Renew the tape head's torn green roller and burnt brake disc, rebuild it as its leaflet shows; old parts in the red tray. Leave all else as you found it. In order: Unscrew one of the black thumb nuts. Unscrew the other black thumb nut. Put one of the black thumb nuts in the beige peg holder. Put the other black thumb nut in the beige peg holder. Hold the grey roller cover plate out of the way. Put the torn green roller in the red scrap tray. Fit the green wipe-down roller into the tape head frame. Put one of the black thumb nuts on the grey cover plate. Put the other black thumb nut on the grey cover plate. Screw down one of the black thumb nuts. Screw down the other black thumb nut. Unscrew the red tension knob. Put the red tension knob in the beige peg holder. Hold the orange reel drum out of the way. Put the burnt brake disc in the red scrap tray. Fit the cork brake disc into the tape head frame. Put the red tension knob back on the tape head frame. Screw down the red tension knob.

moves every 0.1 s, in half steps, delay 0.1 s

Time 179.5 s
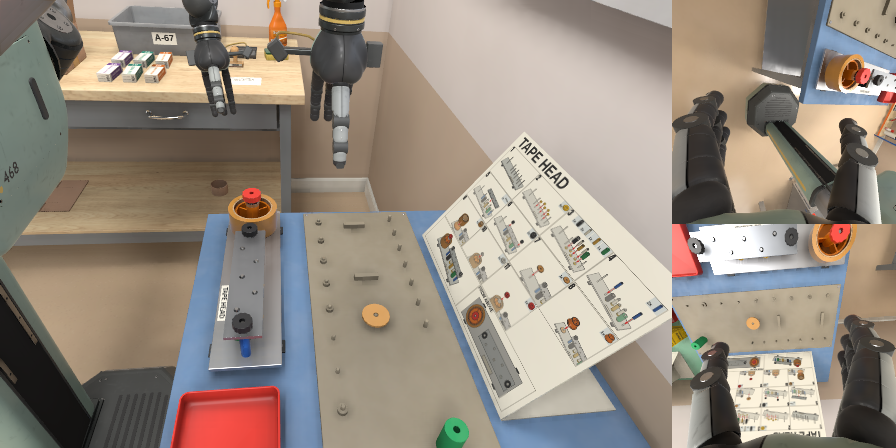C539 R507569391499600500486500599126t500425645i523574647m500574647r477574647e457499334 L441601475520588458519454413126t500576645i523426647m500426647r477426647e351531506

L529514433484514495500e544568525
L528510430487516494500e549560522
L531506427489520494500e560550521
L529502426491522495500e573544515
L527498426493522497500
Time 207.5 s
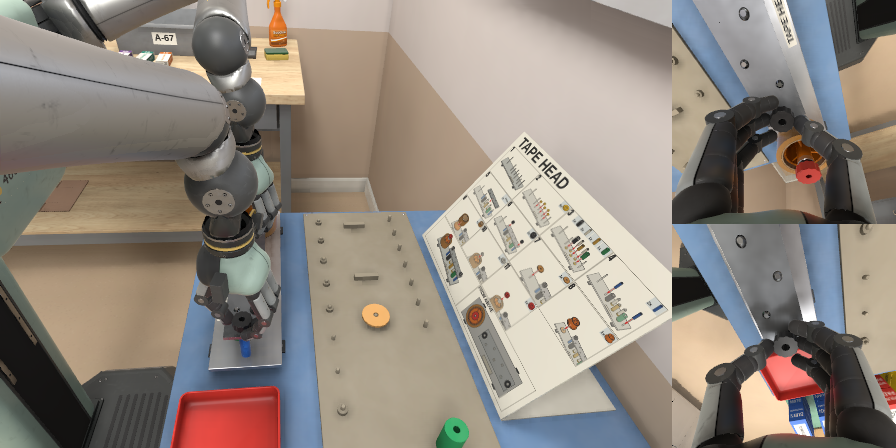C539 R477619340500600500599500490025t500480645i523514645m500522647r477515645e462510276 L471619394499600500406499534025t500520645i523485645m500477647r477486645e453523461

R500498500500512500500t500499500m500501500 L500498500500512500500t500500499m500499500r500499500
R500500500500552500500i500501500r500501500 L499498502498552499500t500501500
R499500502500596500500i500502500m500501500r500502500 L497498500498594499500i500498501m500499500r500498501e495484496
R499498502500616500500t500499500m500502500 L497498500500614497500t500501500i500498500m500499500r500498500
R499498502500618500500t500498500i500504500m500503500r500504500e506510499 L497500500500616497500t500503500i500496501m500497500r500496501
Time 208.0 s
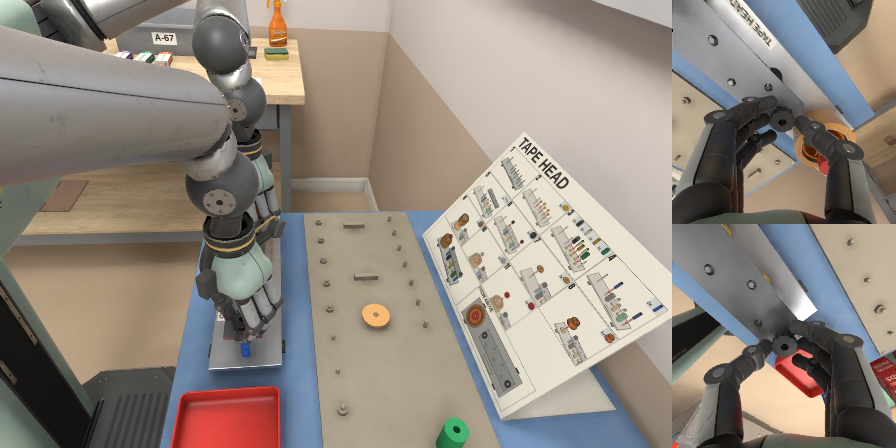C539 R477619340500600500583500444028t500478645i523515645m500524647r477516645e462512276 L471619395499600500433499574028t500522645i523484646m500476647r477485645e452522461

R497498500500620500500t500496499i500505500m500504500r500505500 L497500500498618499500t500504500i500495500m500496500r500495500
R497498500500618500500t500496499i500504500m500502500r500504500 L497498500498616499500i500496500m500497500e495482491
R497500500500618500500i500503501 L498498499498616499500i500496500m500500499r500495500
R497500500500618500500t500499500i500504501m500499499r500503501e505510497 L497498500500616497500i500496501m500502500r500495501
R497498500500620500500i500504501r500503501 L499498502500618497500t500501500
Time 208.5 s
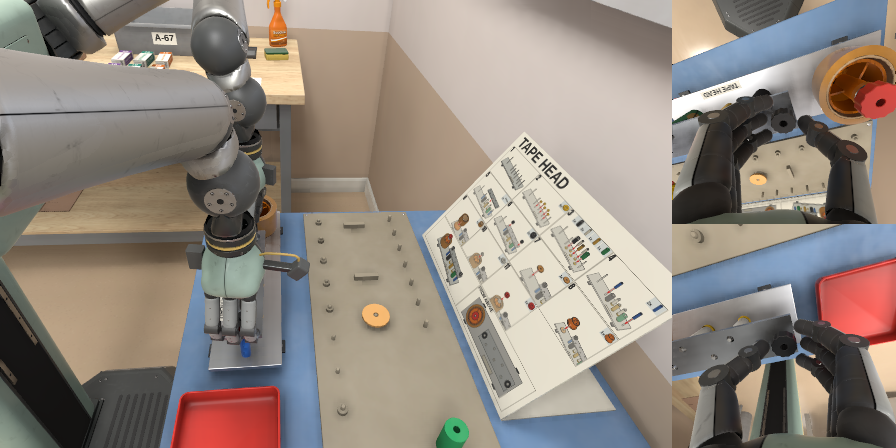C539 R477619340500600500487500401036t500474644i523520645m500527647r477521645e464515274 L471619394499600500535501594035t500526645i523478646m500473647r477479646e451517459

R497498500500620500500m500499500 L499498502498618499500e493480489
R497498500501618498500i500502501m500499500r500502501 L497500500498616499500m500501500
R497498500500620500500e504510498 L497498500498618499500i500499500r500499500
R497500500500620500500 L497500500500618497500
R499500502500618500500i500501500r500501500 L497498500500616497500e493478487
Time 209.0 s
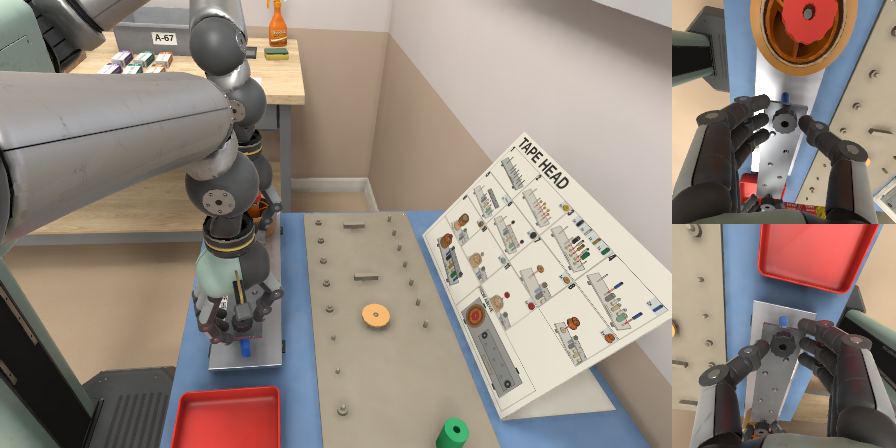C539 R477619340500600500405500469034t500474644i523524647m500525647r477524647e464518273 L471618394499600500599501511034t500526645i523476647m500475647r477476647e449512456

R499498502500618500500 L497500500498616499500
R497498500500618500500e504508501 L497498500498616499500e491480485
R497498500500620500500 L497498500498618499500
R497498500500620500500 L497498500498618499500
R497498500500620500500e503506500 L497500500498616499500e491480485
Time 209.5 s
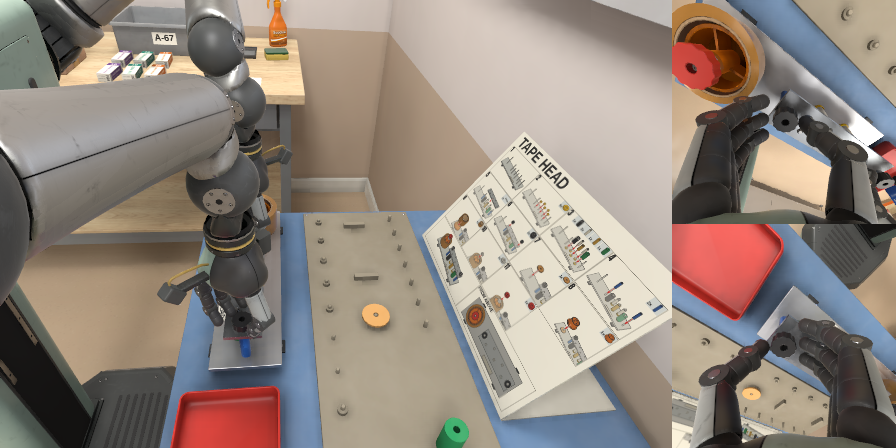C539 R477619340500600500430500572034t500474644i523525647m500525647r477525647e465521272 L471619394499600500555501417034t500526645i523475647m500475647r477475647e447506453

R497500500500620500500e497486507 L499500502498618499500
R497498500501618498500e497488507 L497498500498618499500
R496498502501620498500 L497498500497618497500
R499498502502618501500e504510498 L499498502497616497500
R500498500500620500500 L499500502498618499500
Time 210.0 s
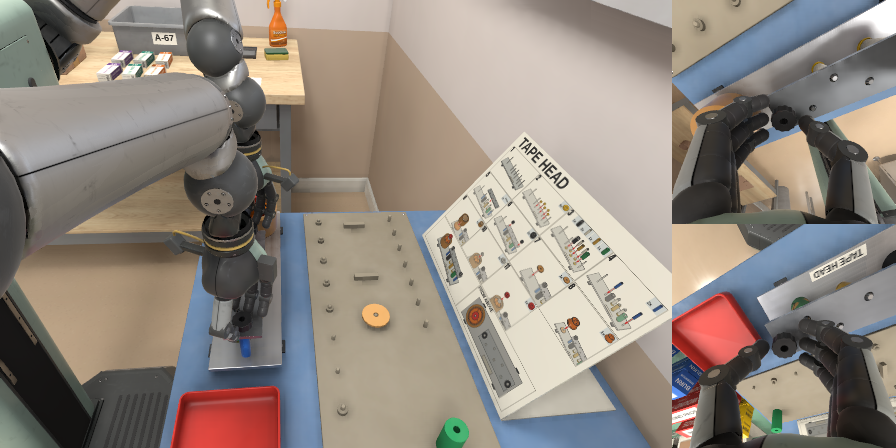C539 R477619340500600500534500594034t500474644i523525647m500525647r477525647e465521272 L471619394499600500451499413034t500526645i523475647m500475647r477475647e444500448

R499498502500620500500 L497498500500618497500
R496500502500612500500e504510498 L497498500500610497500e489482478
R497498500501570498500 L497498500498570499500
R497498500501526498500
R497498500500504500500
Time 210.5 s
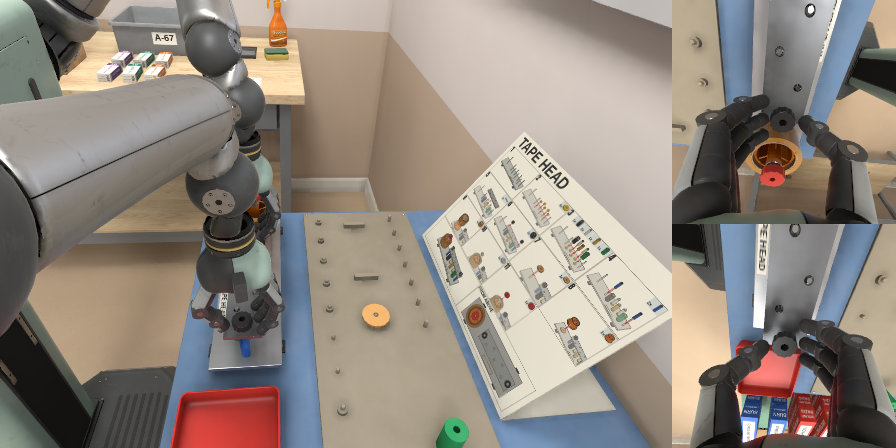C539 R477619340500600500594500535034t500474644i523525647m500525647r477525647e466523272 L471618394499600500402499480034t500526645i523475647m500475647r477475647e441496444

L499500502
L499500502500500500500
hold
Rt500502501i500496500m500496500r500497500 Lt500496500i500504500m500504500r500503500
R497498503500498500500t500504501i500495500m500495500r500495500 L497498500500496500500t500495500i500505500m500506500r500505500
R497498503500494500500t500504500i500495500m500495500 L497498500500494500500t500495500i500505500
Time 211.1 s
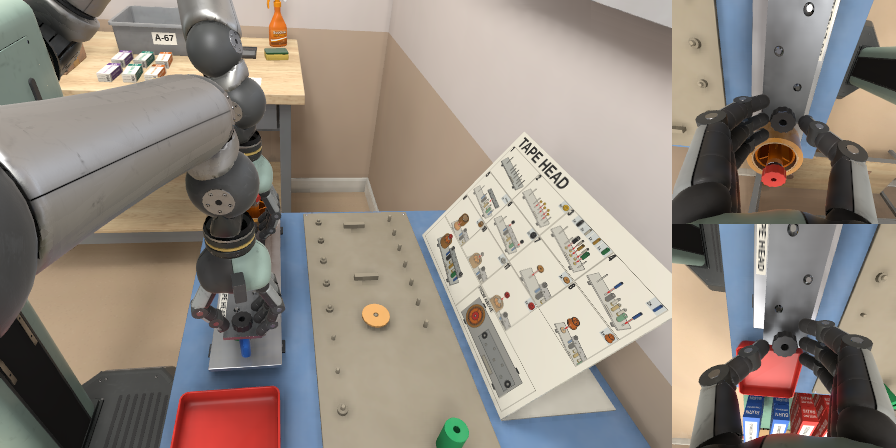C539 R477619340500600500594500534034t500474644i523525647m500525647r477525647e466523271 L471619394499600500402499480034t500526645i523475647m500475647r477475647e441496444

R497498500500492500500t500505500i500496500m500499500r500495500 L497498500500494500500t500499500i500501500m500501500r500501500
R497498500500468500500t500506498i500497499m500496499r500498499 L497498500500470500500t500493498i500503499m500505498r500502499
R497498500500424500500t500515494i500493498m500491497r500494498 L496498502502424501500t500485494i500507498m500509497r500506498e510512510
R499498502498392499500t500521490i500490496m500486495r500491496 L497500503502394501500t500479491i500510497m500513496r500510497
R499498502498384499500t500518492i500493497m500487495r500493497e498486509 L499498502502384501500t500482492i500507497r500508497
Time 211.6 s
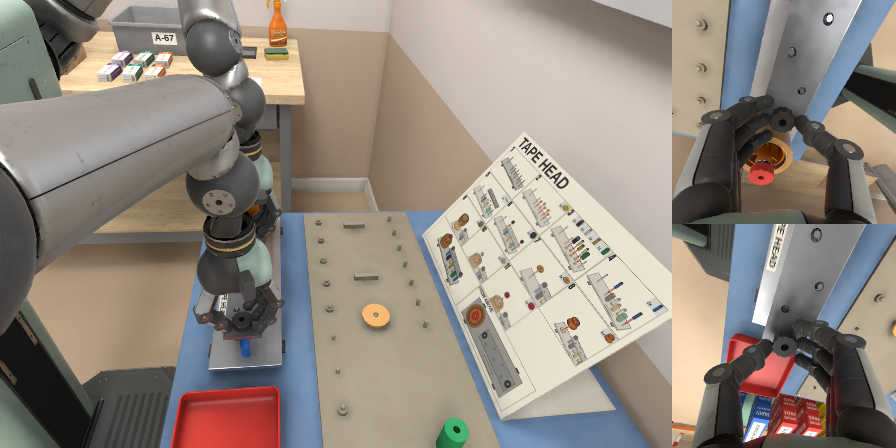C539 R477619340500600500580500560026t500479644i523518646m500522647r477518646e466523271 L471619394499600500412499452026t500521645i523482646m500477647r477481646e442497445

R499498504500382500500t500517493i500494498m500485495r500494498 L499498504502382501500t500483493i500506498m500516495r500506498
R499496504500380500500t500515495i500498500r500498500 L501498506500382500500t500486495i500502500r500502500e509518518
R498496506500380500500t500514495m500484496 L501498506500382500500t500487496i500500501m500515496r500500501
R495496506498382499500i500501501e498486509 L498496506502384501500t500488496m500514496r500499501
R495498506498380499500t500512496m500486496r500501501e497484510 L497498507502382501500t500489496i500498501m500511497r500498501
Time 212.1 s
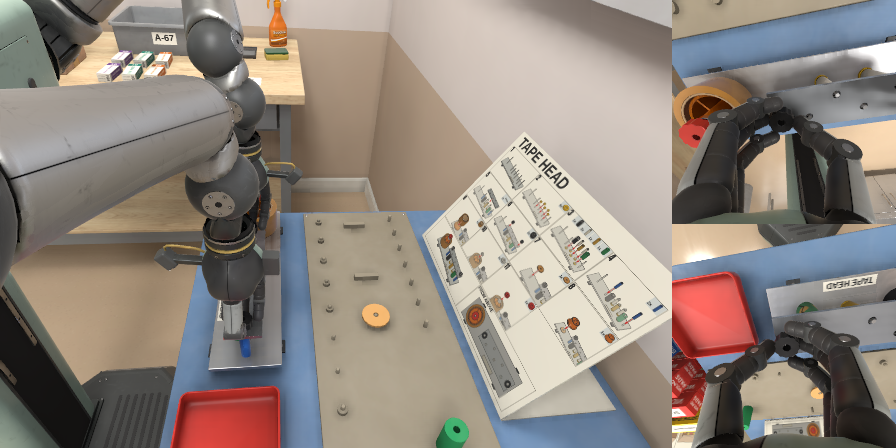C539 R478619339500600500483500598024t500482644i523510643m500523647r477510643e465520272 L471619394499600500501500400024t500519644i523489644m500477647r477489644e445502450

R495498506497378500500t500510496i500502501m500489497r500502501e499486507 L497498507502380501500t500492497i500497501m500510498r500497501
R493496505499382502500t500508497i500503501m500490497r500503501e498490509 L495498506502384501500t500494498i500496501m500508498r500496501
R495498503499382502500t500507498i500504501m500491498r500504501e498490506 L495498506500384503500t500494498r500496501
R493498502500380500500t500506498m500491498 L493498505500382503500i500497501
R493498502498382499500t500507498e499488507 L493498505502384501500m500508498e511518509
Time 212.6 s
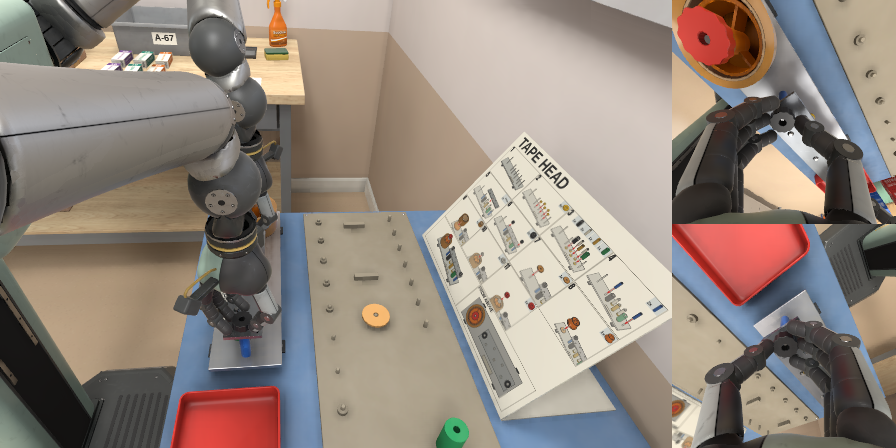C539 R478619340500600500404500527025t500480644i523513645m500522647r477513644e464516274 L471619394499600499589501455026t500521645i523486645m500477647r477485645e447508454

R494498501498380499500t500508497 L495498503503384503500t500490497i500501500m500509498r500501500e509516508
R494498501500380500500t500510496m500491497 L495498503502382501500m500509497
R494498501500380500500r500499500e497490507 L493498502500382503500t500489496e507522511
R494498501498380499500i500499500 L493498502500382503500t500490497
R494498501498382499500t500511496m500489497r500498500 L494498501502384501500t500491497
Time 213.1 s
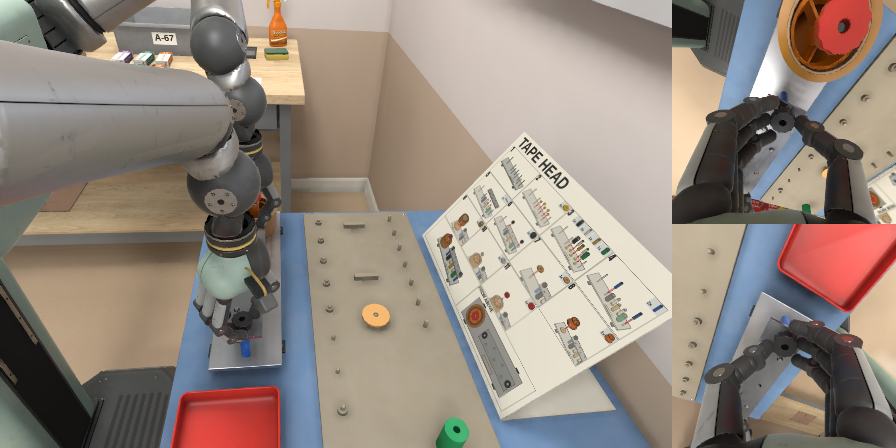C539 R478619340500600501425500434025t500479645i523514645m500522647r477515645e463513275 L471618394499600500587501550025t500521645i523485645m500478647r477485645e449513457

R496498499499382502500i500498500e497488510 L494498501502384501500t500492498e508520506
R496498499499380502500 L496498499500382503500t500493498i500499500r500499500
R496498499500382500500 L496498499500384503500e506518508
R497498497500382500500t500510497e503504497 L496498499500384503500t500494498m500509498
R497498497500380500500t500508497i500501500m500490497r500501500 L496498499502382501500
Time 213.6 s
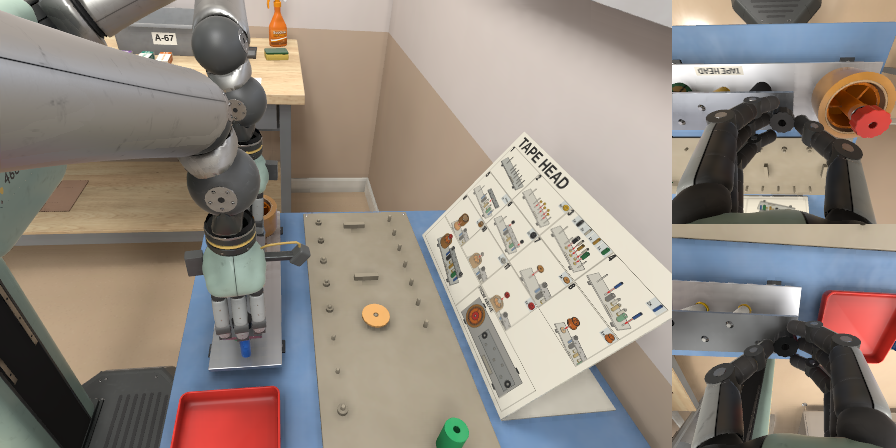C539 R477619340499600500536500407025t500480644i523513645m500522647r477513645e462510277 L471618395499600500486500599025t500520645i523485645m500477647r477485645e451518460

R498498499500380500500t500508498 L498498499502382501500
R498498499500382500500t500507498i500502500 L498498499502384501500e506516502
R498498499500408500500r500501500 L497498500500408500500
R500498500501454498500 L499498502500456500500
L500498500500488500500
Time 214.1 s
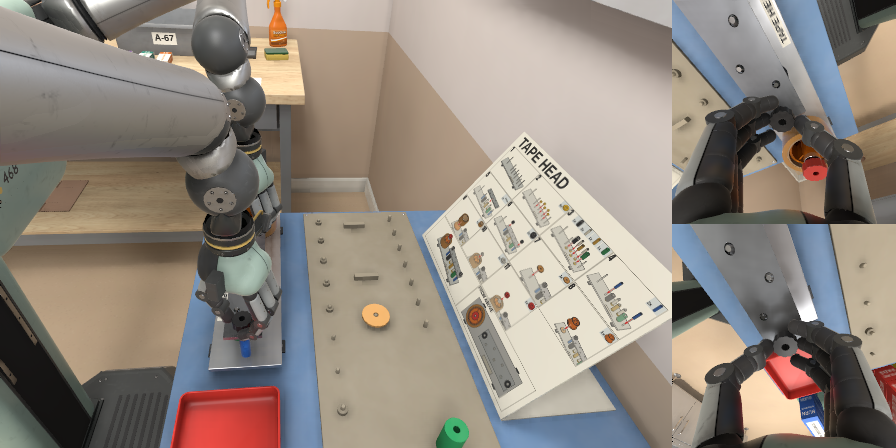C539 R477619340500600500599500484025t500480645i523514645m500522647r477514645e461509277 L471618394499600500408499539026t500520645i523485645m500477648r477484645e453523461

Lt500497500i500498501m500508498r500498501
Lt500496499
Rt500504499m500495499 L499498502500502500500t500498499i500499500m500504499r500499500
R499498502500504500500t500501500m500500501 L499498502500504500500t500499499i500501499m500499500r500501499
R499498502500530500500t500499500i500501500m500501500 L499498502500530500500t500500499i500501499r500501499
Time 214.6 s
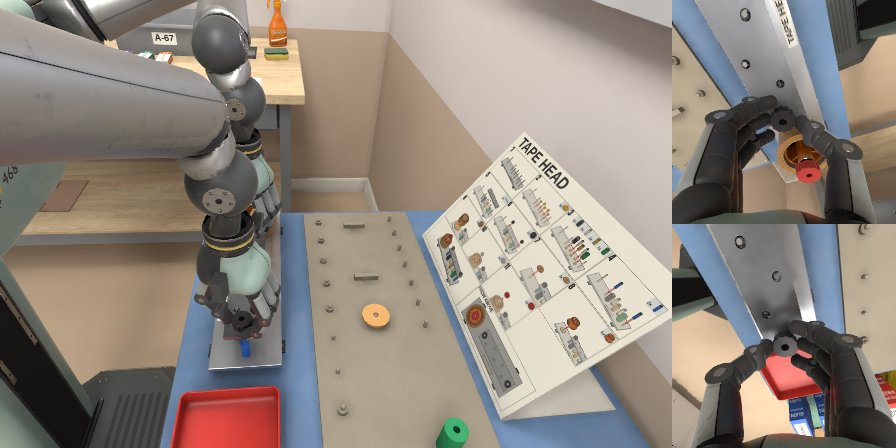C539 R477619340500600500599500489025t500479645i523514645m500522647r477514645e461509277 L471618394499600500406499535026t500521645i523484646m500477648r477483646e453523461

R497500500500576500500r500501500 L497498500498574499500i500499500m500499500r500499500
R497500500500608500500t500499499i500502500m500501499r500502500 L497500500498606499500t500501500m500499500e495482493
R498498499500618500500t500499500i500502500m500501500r500503500 L497500500500616497500i500498500m500498500r500498500
R499498502500620500500t500496500i500504500m500504500r500505500e506510499 L497498500500618497500t500505500i500495500m500495500r500495500
R497498500500620500500t500496500i500504500m500503500 L497498500498616499500t500504500i500496500m500496500r500496500
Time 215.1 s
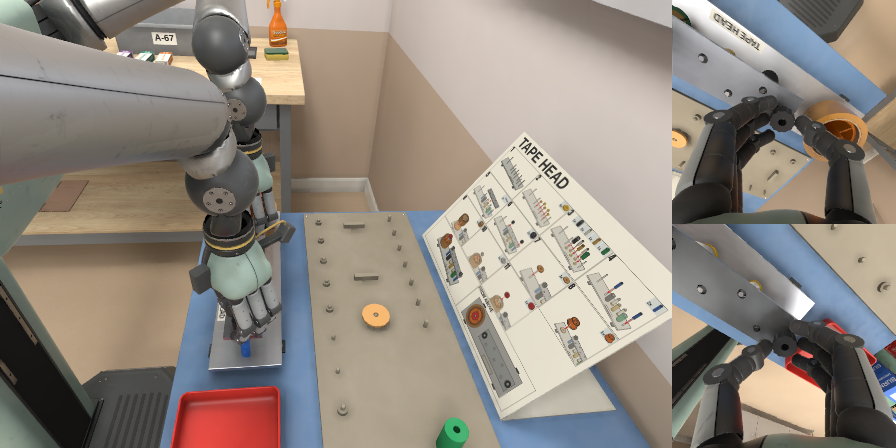C539 R477619340500600500568500427029t500477645i523516645m500524647r477516645e462512275 L471618395499600500450500587029t500522645i523483646m500475648r477483645e452520460

R499498502500618500500t500496500m500502500 L497498500498616499500i500495500m500499499r500495500e495482491
R497500500500620500500t500498500i500504501m500499500r500504501 L499500502500618497500i500496501m500502499r500496501
R497500500500618500500i500504501r500504501e505510497 L498500499500616497500i500496501
R497498500501620498500i500504501r500504501 L497498500498618499500r500498501
R497498500500620500500i500503501r500503501 L497498500498618499500e493480489
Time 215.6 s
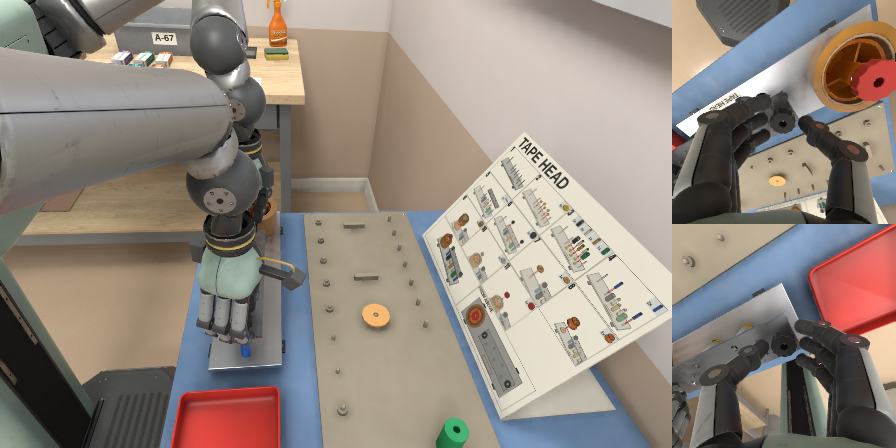C539 R477619340500600500465500406035t500473645i523521646m500526647r477522645e464515274 L471618395499600500554500584035t500526645i523477646m500474647r477477646e450515458

R497498500500620500500 L499498502500618497500m500501500
R499498502500618500500e506510499 L497498500500616497500
R497500500500618500500i500501500 L497498500498616499500r500499500
R497498500500618500500e504510498 L497500500498616499500e493480487
R497498500500618500500 L497500500498618499500
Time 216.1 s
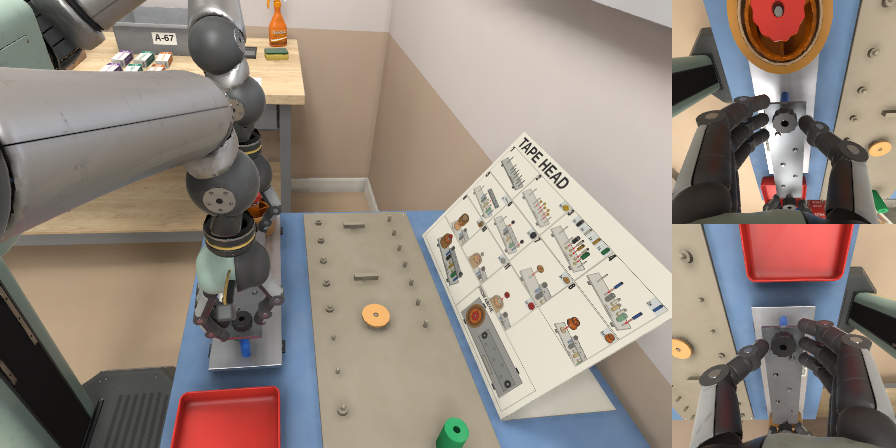C539 R477619340500600500400500491034t500473645i523524646m500525647r477524646e465518273 L471618394499600500599501489034t500526645i523476646m500475647r477476646e448510456

R497498500500620500500 L497498500498618499500
R499500502501620498500e504510498 L497498500498618499500e491480485
R499500502500620500500 L499498502500618497500
R497498500500618500500 L497498500498616496500
R497498500500620500500e497492503 L497500500498618499500e493482484
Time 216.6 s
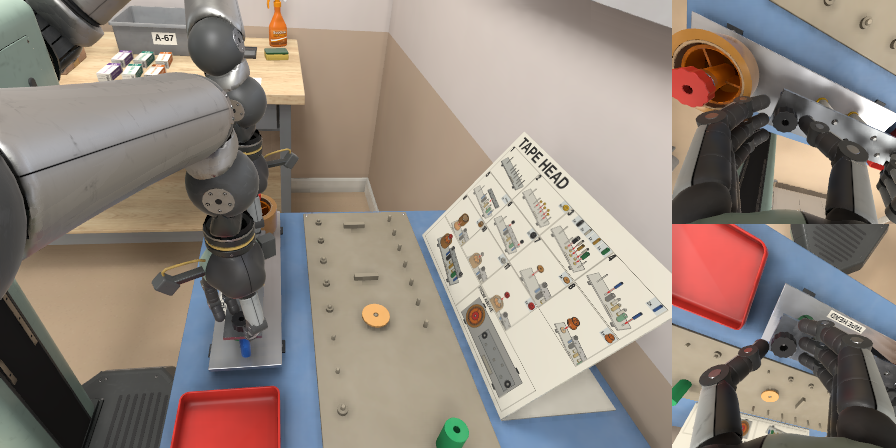C539 R477619340500600500448500585034t500473645i523525646m500525647r477524646e465521272 L471618395499600500536501407034t500526645i523476646m500475647r477475646e446504451

R497498500500618500500e495482506 L497500500498616499500
R497498500500620500500 L497498500498618499500
R497498500501622498500e503508500 L497498500498618499500
R499498502501620498500 L500498500498618499500
R499498502500620500500 L499498502498618499500e489480478
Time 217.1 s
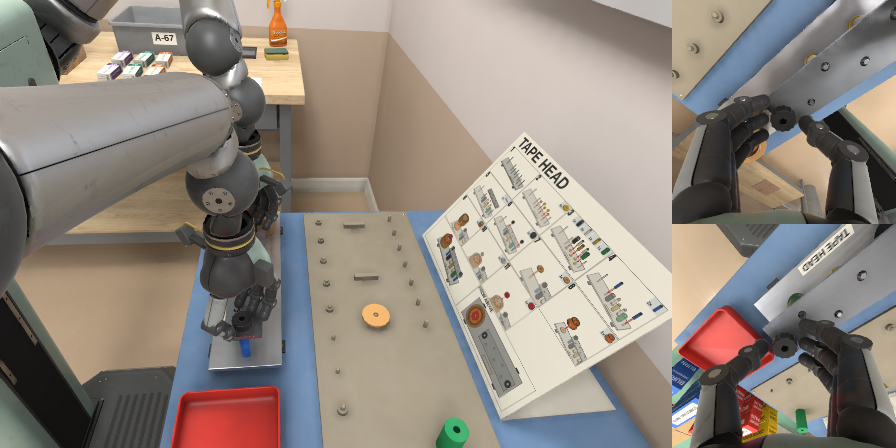C539 R477619340500600500554500584034t500473645i523525646m500525647r477524646e465521272 L471618394499600500434499425034t500526645i523476646m500475647r477475646e443499447

R497500500502592501500 L496500502498590499500
R497500500500546500500 L497498500498546499500
R497498500
hold
hold
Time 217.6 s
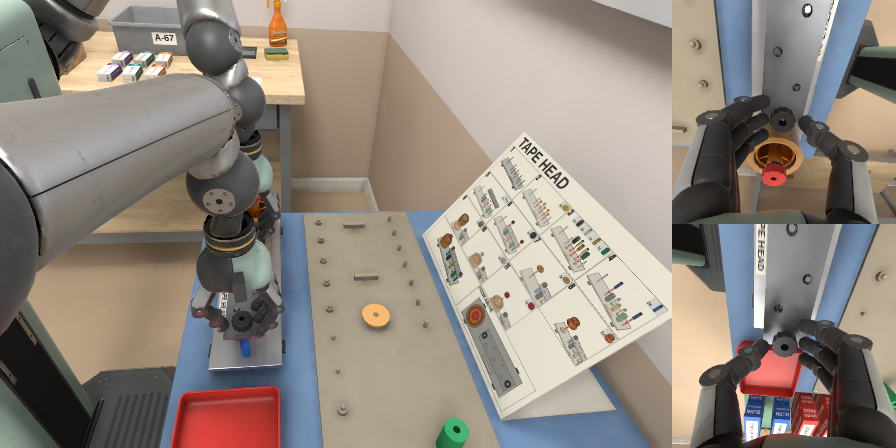C539 R477619340500600500594500534034t500473645i523525646m500525647r477524646e466523272 L471618394499600500402499480034t500526645i523476646m500475647r477475646e441496444

hold
R497498500500498500500t500502500i500499500m500497499r500499500 L497500500500498500500t500499500i500501500m500502500r500501500
R497498500500496500500t500505500i500496500m500494499r500495500 L497500500500496500500t500495500i500505500m500506500r500505500
R499498502501494498500 L499498502500494500500
R499498502501486498500t500505500i500496500m500499500 L499498502500486500500i500505500m500501500r500505500
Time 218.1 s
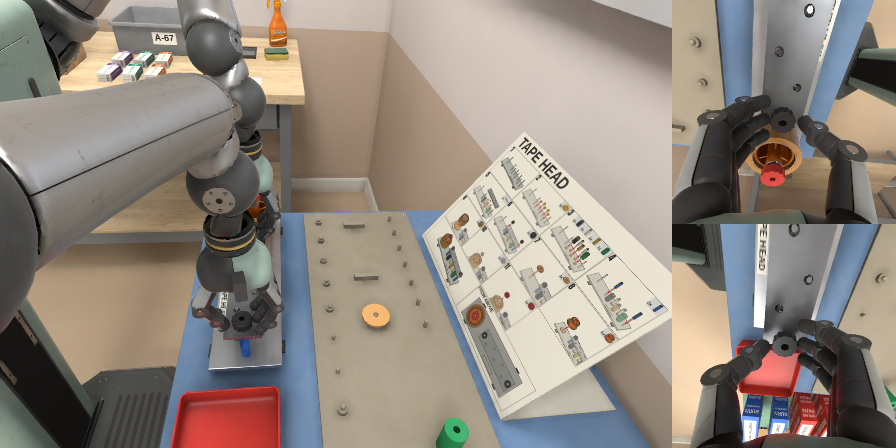C539 R477619340500600500593500536029t500476645i523523646m500522647r477522646e466523272 L471618394499600500402499478030t500524645i523478646m500477647r477477646e441496444

R496498502500446500500t500501500i500501500r500501500e499490504 L496498502500446500500t500499500i500499500m500502499r500499500
R496498502500404500500t500504498i500499499m500497499r500499499 L496498502502406501500t500496498i500501499m500504498r500501499
R497498503498386499500t500508497i500497499m500494498r500497499 L497498503502388501500t500491497i500503499m500507498r500503499e511520514
R499500502498382499500t500511496i500495499m500492498r500495499 L499500502502382501500t500490497i500504499m500508498r500504499
R499498502499380502500e498486506 L499498502502382501500t500490497i500504499m500508498r500504499
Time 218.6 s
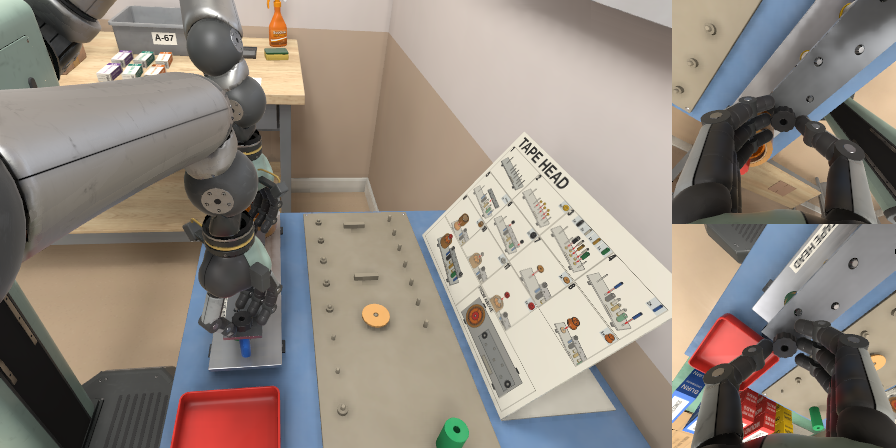C539 R477619340500600500547500588025t500479644i523520646m500522646r477519646e465521272 L471618394499600500440499420025t500521644i523482646m500478647r477481646e443499447

R499498502499382502500i500497499m500492498r500497499 L499498502502384501500t500490497i500504499m500509498r500504499
R497498503498380499500i500498499m500491498r500498499 L497498503502382501500e510518513
R497498503500380500500i500498500r500498500 L497498503502382501500t500490497
R497496503500382500500t500509497e497488507 L496498505502384501500m500510498
R497498503500382500500r500499500 L496498505502384501500
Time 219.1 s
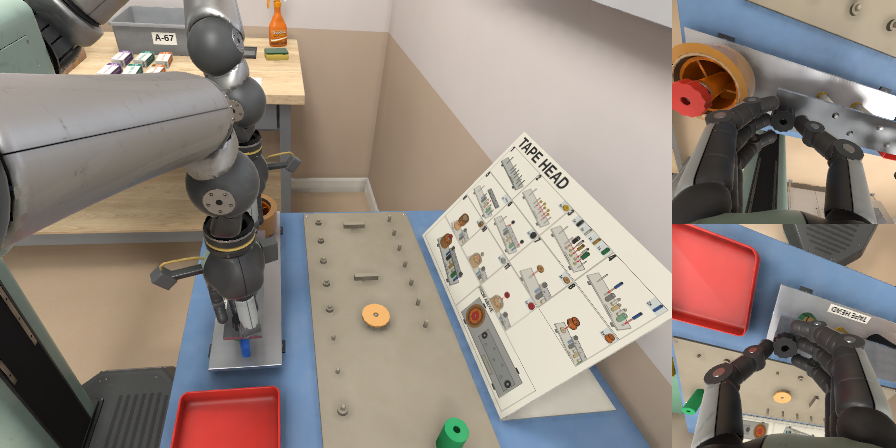C539 R477619340499600500442500581024t500480644i523516645m500522646r477515645e464518273 L471618394499600500543500410025t500520644i523486645m500478647r477485645e446504451

R496498505498380499500t500510497e498486509 L496498505502382501500e508520512
R495498503498380499500i500499500m500491498r500499500 L496498505502382501500
R495498503498380499500e498488509 L496498505502382501500m500509497
R495498503500382500500 L495498503502384501500
R493498502500380500500e497488507 L493498505500382503500e507518511
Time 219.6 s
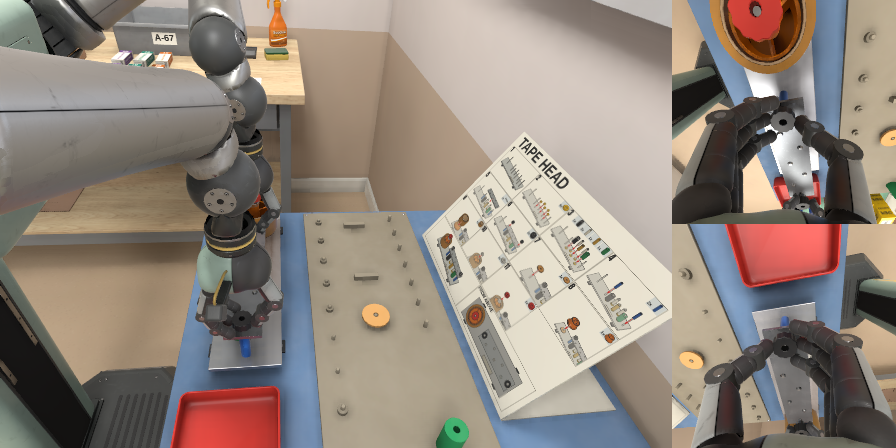C539 R478619340500600500401500484024t500480644i523515645m500521647r477514645e463515274 L471618394499600500600501497025t500521645i523486645m500478647r477485645e448510455

R493498502498380499500 L493498505500382503500e507518511
R494498501498380499500 L493498502502382501500i500501500m500510497r500501500e508520509
R494498501499382502500m500490497 L494500501502384501500
R496500499499380502500 L494500501500384503500e508522509
R496500499498380499500t500508498 L494500501500382503500t500492497
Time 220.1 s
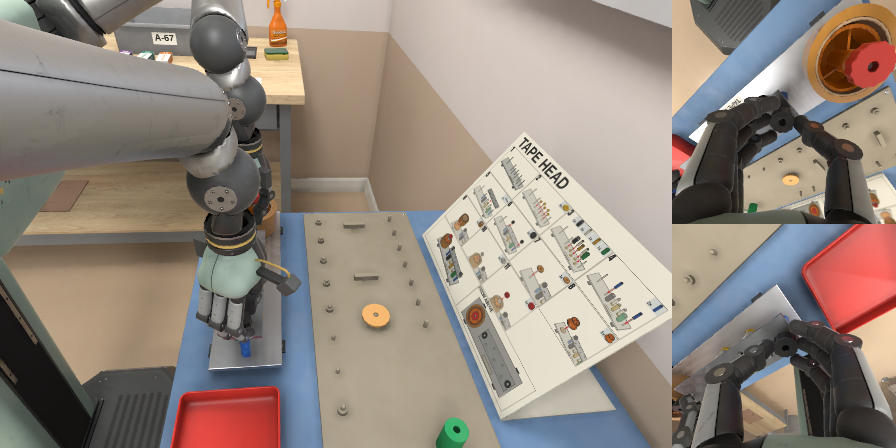C539 R478619340500600500471500404024t500480644i523514645m500522647r477513645e462511276 L471618395499600500548500588024t500520644i523487645m500478647r477486645e450515458

R496498499498382499500 L496500499502384501500i500499500r500499500
R496498499500382500500t500507498i500501500e504506498 L496498499502384501500t500493498e506518505
R497500497500380500500m500490497r500501500 L497498500500382503500t500494498
R498500499500382500500t500506498m500492498 L498498499500384503500e505516504
R498498499498380499500t500505498m500491497 L497498500502382501500t500493498m500512497
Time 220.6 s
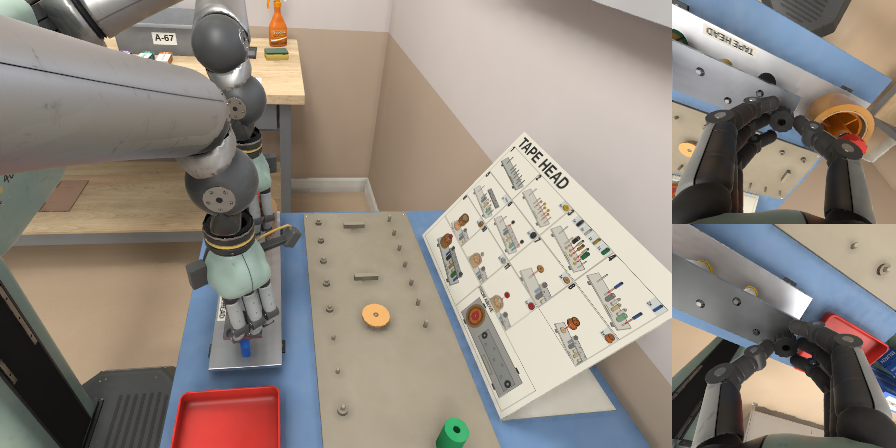C539 R477619340500600500565500424024t500480644i523515645m500522647r477513645e462510276 L471618395499600500454500589024t500519644i523486645m500477647r477485645e452520460

R498498499498388499500 L497498500502390501500i500501500r500501500
R497496500500432500500t500506498 L497496500500434500500e500502500
R499492502500476500500t500508498m500490497 L498494499500476500500t500492497
R498492499500496500500t500509497i500499500r500499500 L498492499
R497496500m500489497 Lt500493498
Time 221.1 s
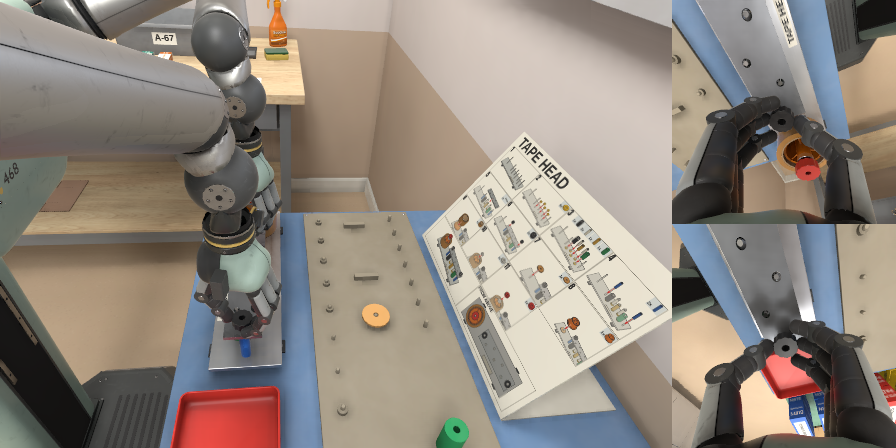C539 R477618340500600500599500490024t500480644i523515645m500522647r477514645e461508277 L471617394499600500406499533024t500519644i523487645m500477648r477486645e452522461

Lt500494499i500499501r500499501
Rt500508498
Lt500494499m500511497
Rt500506498i500501500m500490497 Lt500495498i500499500m500509497r500499500
R497494500t500505498m500491497r500501500 L497496500t500498499i500498500m500508498r500498500
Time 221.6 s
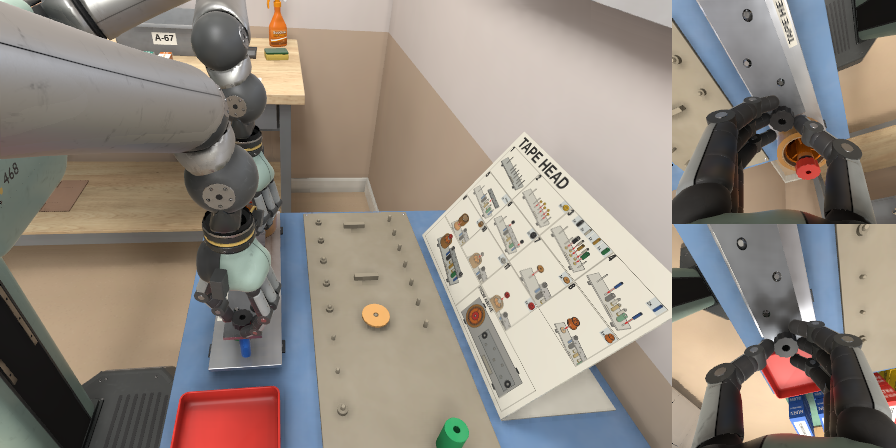C539 R477618340500600500599500490024t500480645i523514645m500522647r477513645e461508277 L471617394499600500406499534025t500520645i523486646m500477648r477485646e452522461

R497488500t500504499m500492498 L497488500t500499499m500507498e496488499
R497480500500506500500i500501501r500502501 L497478500i500498501r500498501
R497470500500514500500t500505499m500490498 L497470500500502500500t500496499m500508498
R518474500500532500500m500490497r500501500 L518476507500508500500t500492498i500502500m500509498r500502500
R554488497500558500500e507502511 L551488516500512500500t500490497i500503499m500509497r500503499
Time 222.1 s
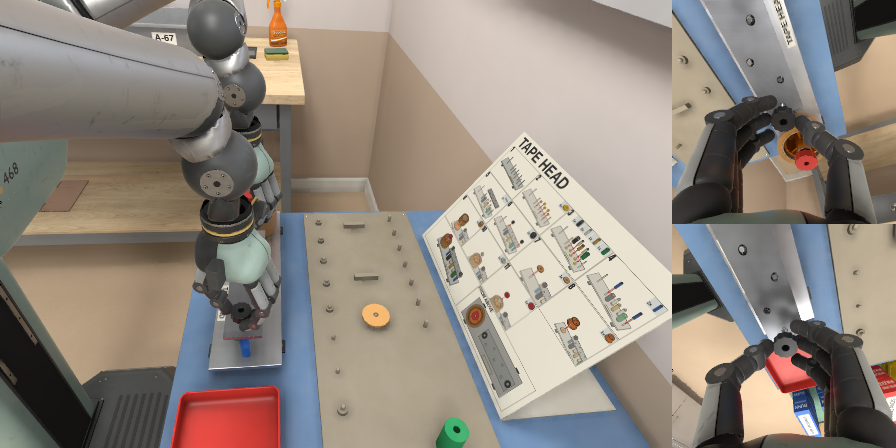C539 R478613340500600500598500482025t500480645i523516646m500522647r477515646e459507276 L471612395499600500406499535025t500522645i523483646m500478647r477482646e451518461

R583506496500578500500t500505499m500492498 L578508522500514500500
R596524496500588500500t500504499m500493498 L592526526500518500500t500493498
R598536494500590500500i500501500r500501501 L594538527501518498500t500496499i500499500m500509497r500499500e519520477
R593540493500588500500e543564520 L588542525500518497500t500497499e521522474
R590542494500590497500t500503499m500494498e544568523 L587544527500518497500m500509498e524528468
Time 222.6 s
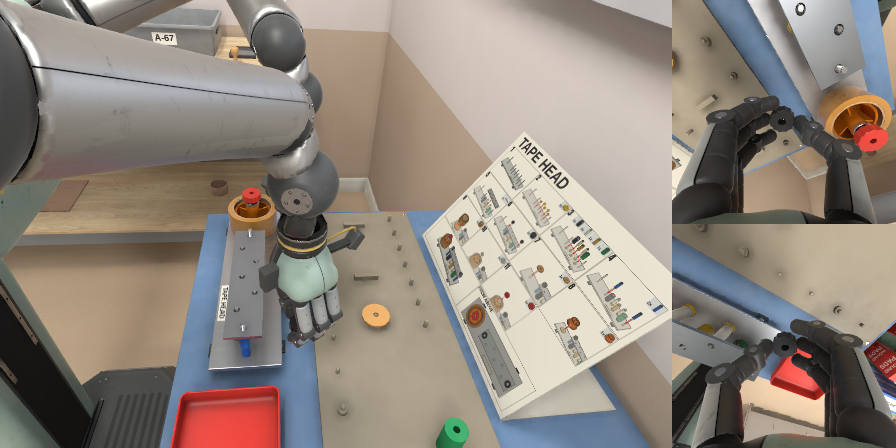C539 R501618339499600500559501419025t500479645i523516646m500522647r477516646e465512280 L494618401498600500413498549025t500520645i523486645m500477647r477485645e453521458

R590542494500592497500 L586546524500518497500t500497499m500508498e526532462
R592544495500592497500i500501500 L585548525500518497500t500496499m500509498
R588548497500588497500 L584550524500518497500t500495498
R572552497500578497500t500504499m500493498 L569554520500516500500t500494498
R545548498500554497500t500505499i500499500 L541550513500510500500
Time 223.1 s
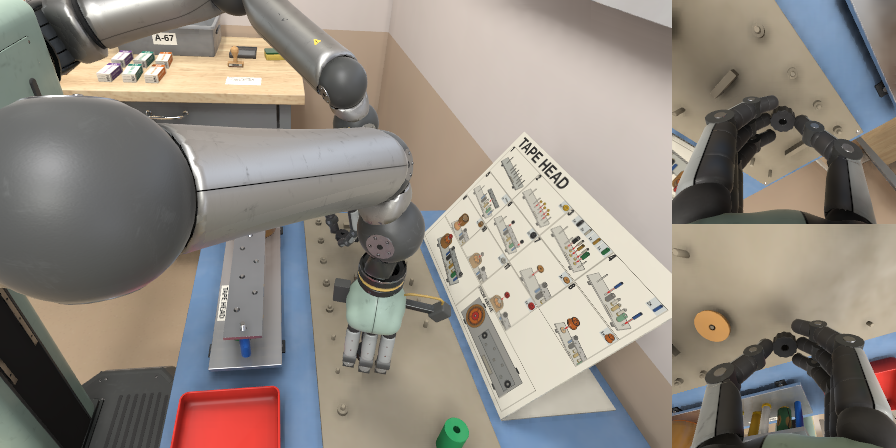C539 R526631338499600500479500402025t500479645i523517646m500522647r477516646e475529288 L518631408498600500422499563025t500521645i523485646m500478647r477484646e460530448

R521538499500530497500 L516538505500506497500m500509497
R504522501501514498500 L503524503
R496510502 L497510500
Rt500504499i500501500m500494499 L497506500
R499500502498498499500t500503499 L497506500t500493498i500501500m500510497r500501500
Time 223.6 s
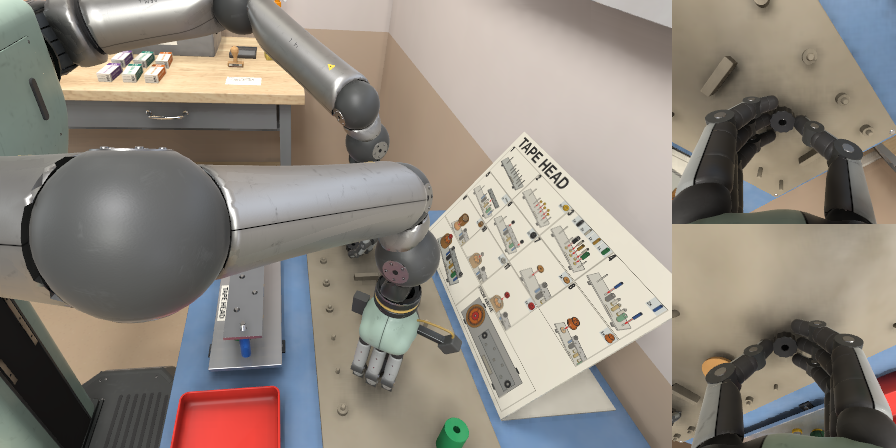C539 R530639337500600500459500409025t500479645i523516646m500522647r477516646e478537292 L522638409499600500425499566025t500520645i523485646m500478647r477484646e462536444

R500500500m500495499r500501500 Li500502500r500502500
Rt500502499i500501500 Lt500492498m500511498
hold
L497498500t500493498m500510498
hold
hold
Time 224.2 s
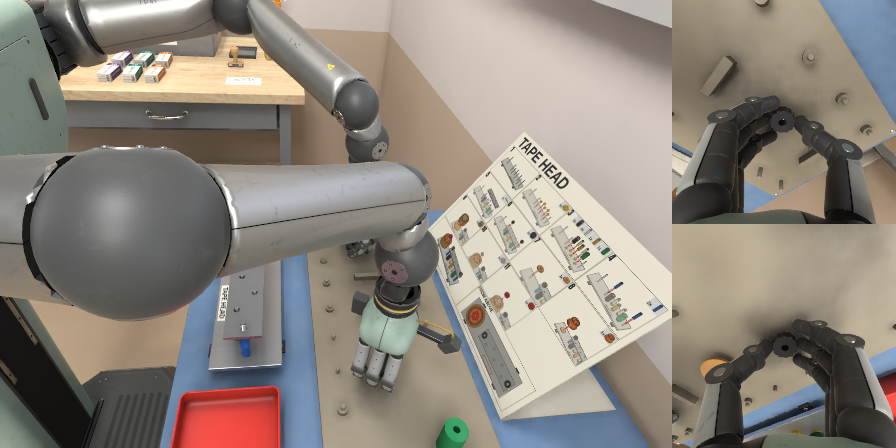C539 R531639337500600500460500409026t500478645i523518646m500522647r477517646e478537292 L522638409499600500425499566024t500520645i523487646m500478647r477486646e462537444

hold
L497500500
L497498500
hold
hold
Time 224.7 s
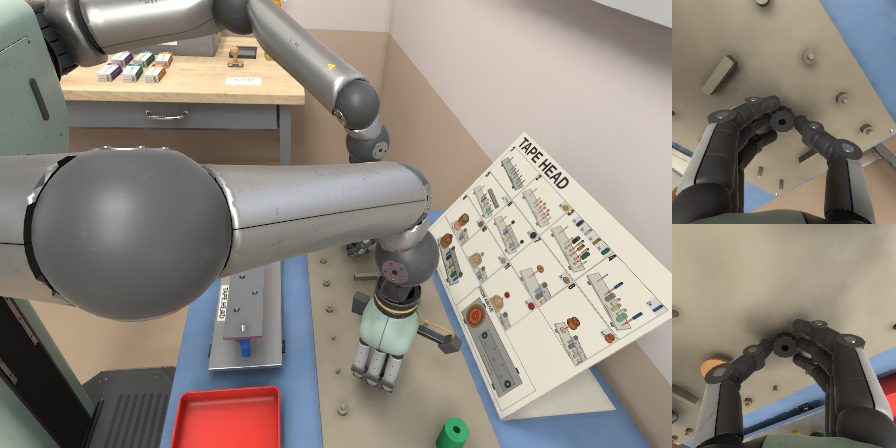C539 R531639337500600500460500409026t500478645i523518646m500522647r477517646e478537292 L522638409499600500425499566024t500520645i523487646m500478647r477486646e462536444

hold
Rm500496499 L496504502t500495499m500508498
R499498502t500501500m500499500 L496506502t500498500m500503500
Rt500499500m500501500 L496506502t500501500m500499500
Ri500501500r500501500 Li500499500r500499500
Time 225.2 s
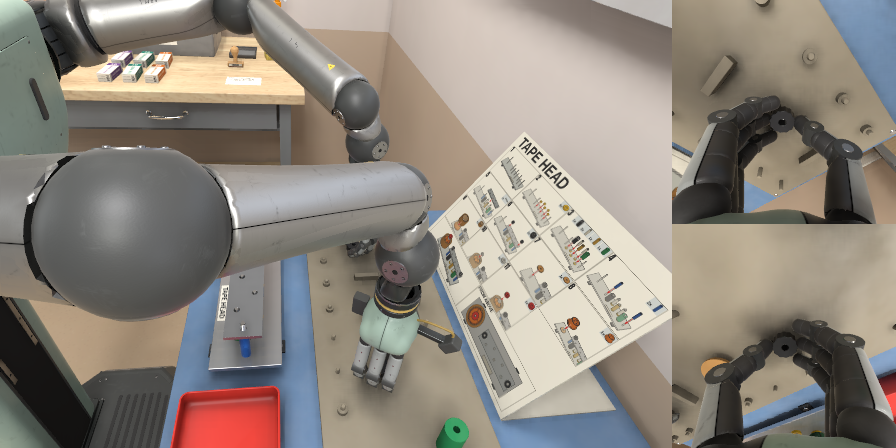C539 R531639337500600500460500409027t500478645i523518646m500522648r477517646e478537292 L522638409499600500425500566025t500520645i523487646m500477648r477486646e462537444

Rt500499500i500502500m500501500r500502500 Lt500501500i500498500m500499500r500498500
Rt500498500m500501500 L497498500t500501500
R496486502t500496500i500504500m500503500r500504500 L497486500t500504500i500496500m500497500r500496500
R496474502t500493499i500507500m500506499r500508500 L497470500500502500500t500508499i500490500m500494499r500491500
R493462499500504500500i500507500m500504499r500508500 L496452499500516500500t500510500i500487501m500492499r500487501
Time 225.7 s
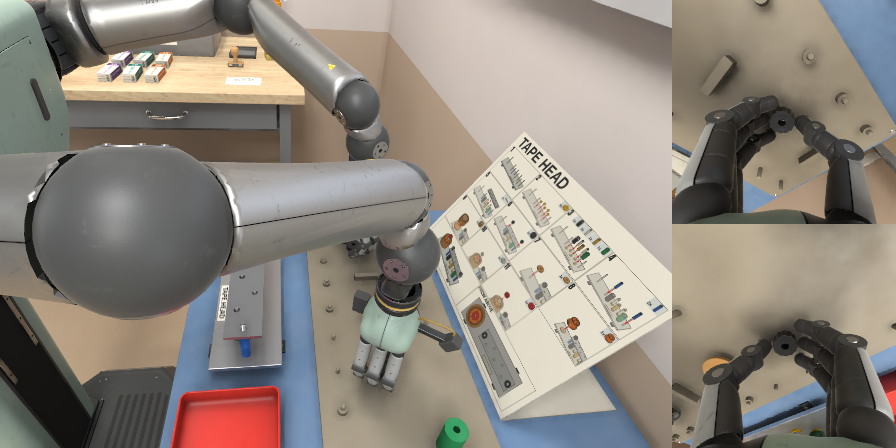C539 R531638337500600500460500409032t500475645i523521646m500525648r477520646e478536292 L522637409499600500425499566031t500523645i523484646m500475648r477483646e462537444

R487456494502512501500 L491442495500534500500t500512500i500485501m500491499r500486501
R461450481500526500500t500498500 L469436475498564499500t500512501i500486501m500490500r500486501
R437450469500540500500 L443438453498590499500t500513500i500486500m500489499r500487500e478432492
R421456461500546500500r500501500 L424448438500602497500t500511500i500489500m500491500r500489500
R416462457500548500500e462470433 L418462433500602497500t500507500m500495500
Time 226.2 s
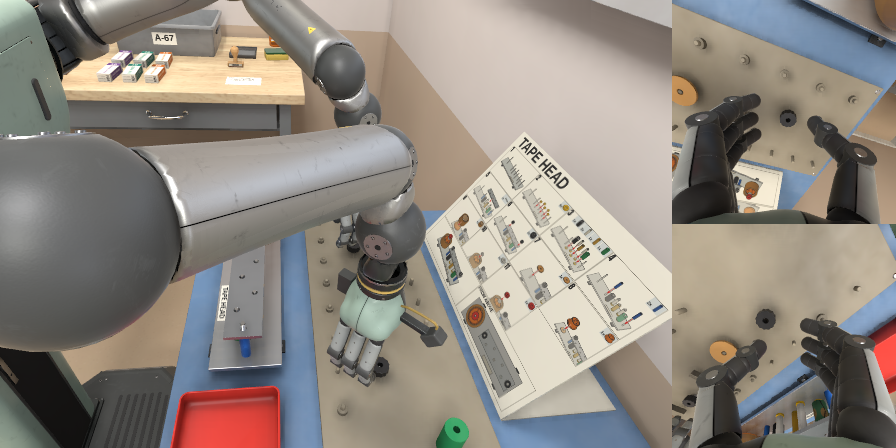C539 R521625333500600500440500420040t500470645i523527646m500528647r477527646e474530283 L514622402499600500471500596060t500538645i523464647m500461647r477464647e458523444

R416468457502548501500e458470435 L418476430500602500500i500496500
R415472459500548503500e457474439 L416482432499602502500r500498500
R413474458500548503500e453476441 L415484431497604500500
R412472459499548502500e451486440 L416484432498602499500
R412472459499546502500e450494441 L415488431498602499500
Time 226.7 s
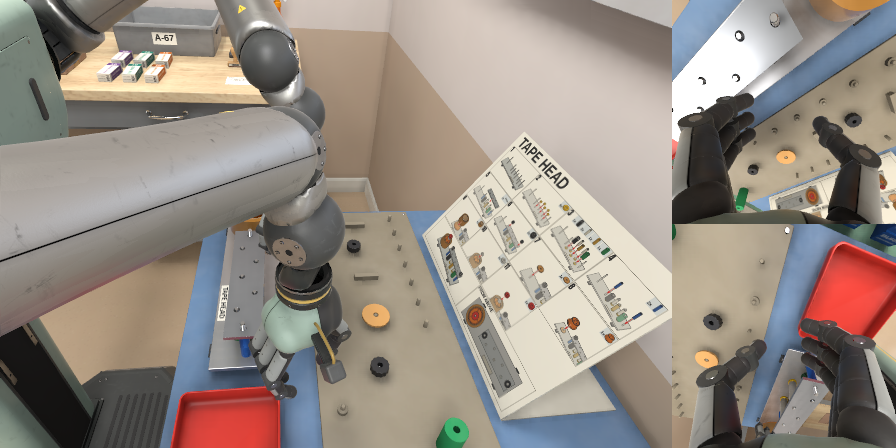C539 R499618321500600500411501454040t500470645i523527646m500528647r477527646e461523263 L492617383499600500562501578068t500543645i523458647m500458647r477458647e453509438

R416472460500546500500e446486449 L416492432498600499500
R433478469500538503500e456486462 L434502449499582502500
R451484481500526503500e471496476 L452510466499558502500
R475494493499514502500 L477510484497532500500
R493498499
